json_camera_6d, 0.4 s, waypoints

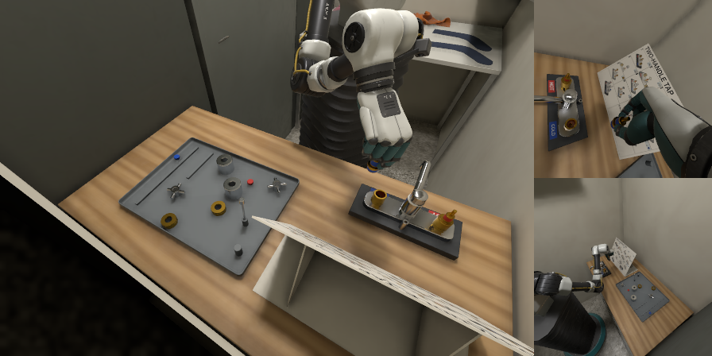R 222 -37 486, 4 65 76, 28 72 -63, 5, tips 15 32 124, 16 60 125, 7 45 62, -10 43 56, -22 42 51. Base. Camera 589, -4 -65 -76
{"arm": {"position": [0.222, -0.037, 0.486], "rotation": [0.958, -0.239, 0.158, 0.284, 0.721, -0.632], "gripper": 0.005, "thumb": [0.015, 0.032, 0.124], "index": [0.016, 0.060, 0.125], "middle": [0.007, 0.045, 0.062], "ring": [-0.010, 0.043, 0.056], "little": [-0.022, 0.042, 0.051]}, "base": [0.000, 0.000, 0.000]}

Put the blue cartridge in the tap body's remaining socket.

{"arm": {"position": [0.289, -0.028, 0.545], "rotation": [0.955, -0.250, 0.160, 0.294, 0.722, -0.626], "gripper": 0.000, "thumb": [0.016, 0.042, 0.121], "index": [0.017, 0.049, 0.122], "middle": [0.007, 0.045, 0.062], "ring": [-0.010, 0.044, 0.056], "little": [-0.022, 0.042, 0.051]}, "base": [0.000, 0.000, 0.000]}
